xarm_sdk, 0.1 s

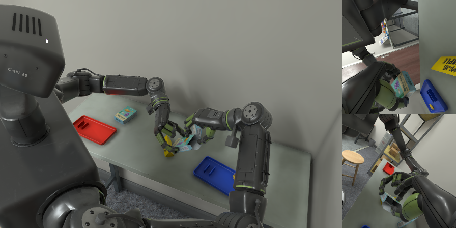R 444 6 168, -13 31 -94, -40 85 34, 28, tips 15 25 124, 24 68 126, 6 68 125, -10 40 66, -22 39 59. L 422 53 111, 36 -82 -44, 92 40 1, 51, tips 15 -14 124, 24 -80 125, 6 -80 125, -10 -43 56, -22 -42 51. Base. Camera 40 -445 773, 43 63 -65, 83 -56 1
right.set_servo_cartesian([444.2, 5.8, 168.1, 160.4, 0.6, -154.9])
right.set_gripper_position(249)
right.move_thumb(15.0, 25.0, 124.4)
right.move_index(23.6, 67.9, 125.6)
right.move_middle(6.4, 68.3, 125.3)
right.move_ring(-10.2, 40.4, 66.2)
right.move_little(-21.7, 39.3, 59.2)
left.set_servo_cartesian([421.7, 53.4, 111.4, 178.5, 63.8, 112.2])
left.set_gripper_position(454)
left.move_thumb(14.9, -13.6, 124.5)
left.move_index(23.6, -80.3, 125.3)
left.move_middle(6.0, -79.6, 125.4)
left.move_ring(-9.7, -43.2, 55.6)
left.move_little(-22.2, -42.3, 50.7)
base.move(0.0, 0.0, 0.0)

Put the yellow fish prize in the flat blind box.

right.set_servo_cartesian([448.6, -2.9, 183.8, 160.4, 0.6, -154.9])
right.set_gripper_position(248)
right.move_thumb(15.0, 25.1, 124.4)
right.move_index(23.9, 68.6, 125.7)
right.move_middle(6.2, 69.1, 125.5)
right.move_ring(-10.2, 40.1, 66.1)
right.move_little(-21.4, 39.3, 59.4)
left.set_servo_cartesian([421.6, 53.3, 111.4, 178.4, 63.8, 112.2])
left.set_gripper_position(325)
left.move_thumb(15.3, -30.6, 122.4)
left.move_index(22.9, -73.3, 124.8)
left.move_middle(5.5, -70.6, 123.8)
left.move_ring(-9.8, -43.4, 55.5)
left.move_little(-21.7, -41.9, 51.1)
